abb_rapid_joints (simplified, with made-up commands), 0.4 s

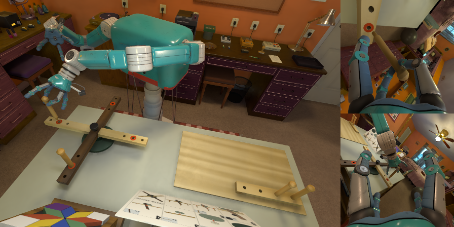R joints -2 54 33 131 116 -55 66, 372 -311 1114, 57 82 -7, 82 -57 -8, 126, tips 0 -73 123, 72 0 123, 0 72 123, -72 0 123. L joints 109 6 -91 68 52 -67 3, 589 -134 1002, 81 -11 -57, 13 99 0, 10, tips 0 12 122, 76 0 122, 0 -12 122, -76 0 121. Torso joints 389. Base. Camera 802 525 1510, -63 -29 -72, -49 87 8
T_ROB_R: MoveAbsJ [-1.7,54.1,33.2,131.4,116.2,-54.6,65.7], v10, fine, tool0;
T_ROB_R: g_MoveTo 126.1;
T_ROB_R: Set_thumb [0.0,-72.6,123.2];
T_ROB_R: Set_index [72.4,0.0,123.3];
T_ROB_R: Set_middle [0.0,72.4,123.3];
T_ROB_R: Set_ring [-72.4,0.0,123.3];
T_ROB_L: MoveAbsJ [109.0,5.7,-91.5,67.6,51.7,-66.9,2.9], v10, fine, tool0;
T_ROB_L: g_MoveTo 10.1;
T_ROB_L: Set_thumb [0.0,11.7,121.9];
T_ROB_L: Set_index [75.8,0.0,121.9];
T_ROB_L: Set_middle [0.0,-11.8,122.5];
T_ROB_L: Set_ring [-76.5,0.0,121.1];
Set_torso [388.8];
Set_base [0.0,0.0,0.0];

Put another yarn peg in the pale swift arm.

T_ROB_L: MoveAbsJ [108.7,5.5,-91.7,67.9,51.2,-67.0,3.5], v10, fine, tool0;
T_ROB_L: g_MoveTo 0.3;
T_ROB_L: Set_thumb [0.0,-10.5,106.3];
T_ROB_L: Set_index [75.8,0.0,122.0];
T_ROB_L: Set_middle [0.0,20.1,96.4];
T_ROB_L: Set_ring [-76.2,0.0,121.3];
Set_base [0.1,0.0,0.0];
